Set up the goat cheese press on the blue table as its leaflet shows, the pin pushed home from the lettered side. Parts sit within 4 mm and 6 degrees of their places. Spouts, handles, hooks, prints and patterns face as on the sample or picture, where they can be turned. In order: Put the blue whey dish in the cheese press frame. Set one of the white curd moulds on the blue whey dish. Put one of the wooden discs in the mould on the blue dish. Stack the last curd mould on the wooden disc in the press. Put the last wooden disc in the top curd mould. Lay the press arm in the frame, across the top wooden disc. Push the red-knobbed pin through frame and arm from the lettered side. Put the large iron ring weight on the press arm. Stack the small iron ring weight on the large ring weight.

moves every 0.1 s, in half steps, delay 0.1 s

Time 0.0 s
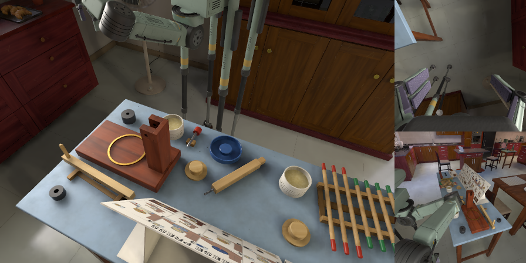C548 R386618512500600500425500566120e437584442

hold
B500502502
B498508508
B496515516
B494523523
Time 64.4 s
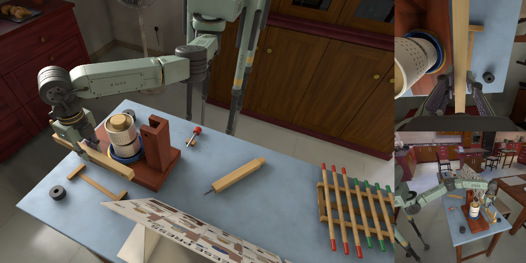C548 R423642357499600499454499411023e498596404

R530392537502498499500
R530396537
R530396537500498500500
R536404543502496499500
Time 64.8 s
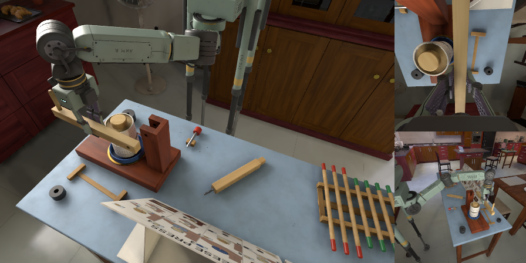C548 R429620365499600499455499411023e505585407

R543418552
R546454555e558464518
R542488550500498500500
R526514532
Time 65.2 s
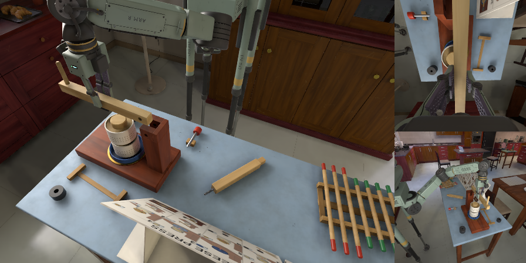C548 R438606376499600499457499410023e514576412

R509522510
R500520500
hold
hold
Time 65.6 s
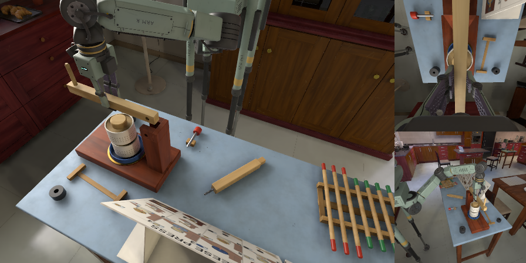C548 R440610378500600500457500410023e520576412

R500500500
R500500500
hold
hold
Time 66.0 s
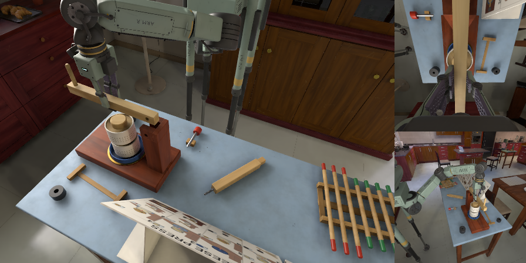C548 R440610378499600500457500410023e520576412

R501506502
R501514502
R500518500
R500518500
R500522500
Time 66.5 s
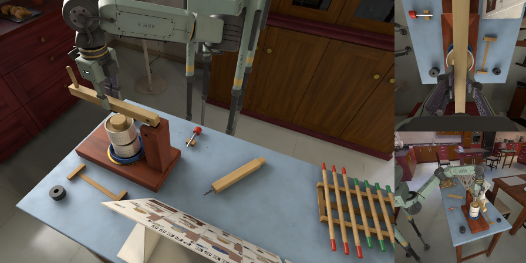C548 R440613378499600500457499410023e521577411

R500524500
R500528500
R501530502
R502526499
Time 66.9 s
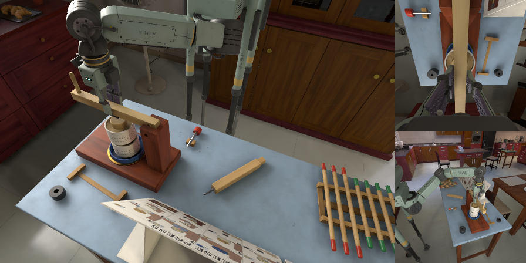C548 R440618378500600500457499410023e522579410

R504518499502500499514
R504508499
hold
R500500500
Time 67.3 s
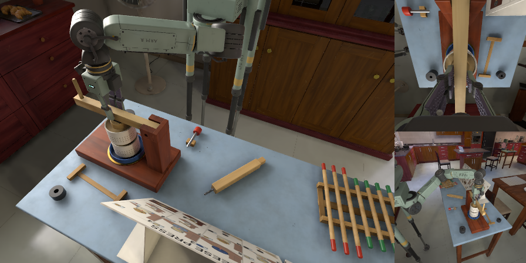C548 R441622378500600500457500410027e523581409

hold
hold
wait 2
R500488500500504500500
R500474500500510500500
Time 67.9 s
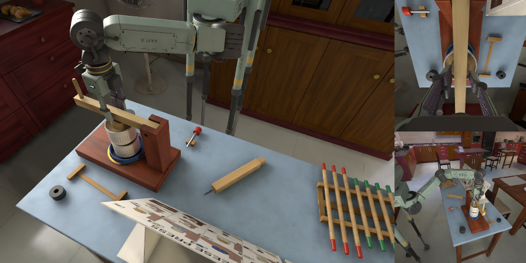C548 R441622378500600500457500410037e523581409

R503458503498520501500
R510452512500528500509
R530472537500536500500
R551500560500544500500
